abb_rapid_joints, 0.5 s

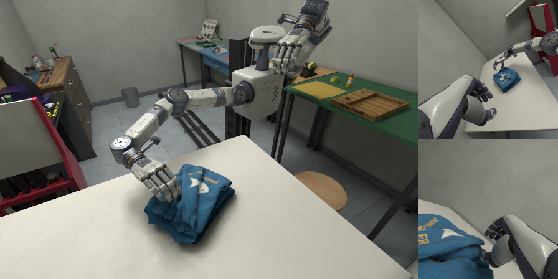R joints 26 104 -51 42 21 69 87, 405 -786 910, 69 14 -71, 69 13 71, 34, tips 15 24 124, 21 72 125, 4 73 125, -12 74 122, -28 77 109. L joints 148 -14 -101 53 -19 55 165, 370 -306 1143, 5 -25 -97, -13 96 -25, 22, tips 15 -28 124, 21 -66 125, 4 -65 125, -13 -67 121, -28 -68 109. Torso joints 429. Base. Camera 777 -917 1362, -66 48 -58, 61 79 -5
T_ROB_R: MoveAbsJ [25.9,104.3,-51.2,41.6,20.7,69.4,86.9], vmax, fine, tool0;
T_ROB_R: g_MoveTo 33.7;
T_ROB_R: Set_thumb [15.3,24.0,123.8];
T_ROB_R: Set_index [21.0,71.9,124.9];
T_ROB_R: Set_middle [4.0,73.5,125.3];
T_ROB_R: Set_ring [-12.2,74.4,121.7];
T_ROB_R: Set_little [-27.8,76.5,109.3];
T_ROB_L: MoveAbsJ [147.9,-13.7,-100.5,52.6,-18.8,55.0,164.7], vmax, fine, tool0;
T_ROB_L: g_MoveTo 22.4;
T_ROB_L: Set_thumb [15.1,-28.1,124.3];
T_ROB_L: Set_index [21.2,-65.5,125.2];
T_ROB_L: Set_middle [4.4,-65.5,125.0];
T_ROB_L: Set_ring [-12.7,-66.5,121.3];
T_ROB_L: Set_little [-27.6,-68.0,109.4];
Set_torso [429.3];
Set_base [0.0,0.0,0.0];

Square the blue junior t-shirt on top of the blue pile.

T_ROB_R: MoveAbsJ [19.3,100.0,-37.9,39.0,13.8,68.0,89.1], vmax, fine, tool0;
T_ROB_R: g_MoveTo 38.0;
T_ROB_R: Set_thumb [15.3,20.3,124.1];
T_ROB_R: Set_index [21.0,73.6,125.0];
T_ROB_R: Set_middle [4.0,73.2,125.3];
T_ROB_R: Set_ring [-12.2,74.6,121.6];
T_ROB_R: Set_little [-27.7,76.7,109.3];
T_ROB_L: g_MoveTo 22.9;
T_ROB_L: Set_thumb [15.2,-27.5,124.5];
T_ROB_L: Set_index [21.2,-66.1,125.6];
T_ROB_L: Set_ring [-12.6,-66.6,121.3];
T_ROB_L: Set_little [-27.5,-67.5,109.4];
